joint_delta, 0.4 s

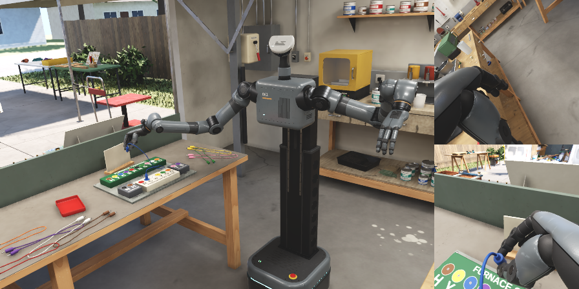R joints 16 38 20 74 9 -54 74, 606 -681 171, 59 7 -80, 18 -98 5, 1, tips 14 34 123, 24 57 125, 6 45 63, -14 43 56. L joints -30 64 65 106 86 -91 -12, 332 635 360, 0 0 -100, -100 0 0, 96, tips 17 13 122, 29 -106 123, 6 -107 125, -18 -107 121. Torso joints 759. Base. Camera 1761 1093 879, -69 -65 -33, -67 74 -6

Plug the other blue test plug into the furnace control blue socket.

R649493495237559613523499t505518494i499483493m500500500r500500500 L499498503502500498500500 B500500500
